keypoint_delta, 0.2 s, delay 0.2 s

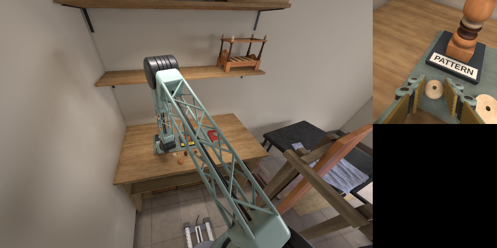R -229 891 760, -32 76 56, 87 0 49, 42. Base. Camera 934, 0 63 78, 100 0 0

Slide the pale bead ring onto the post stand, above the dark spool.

R502476501508500504491500494
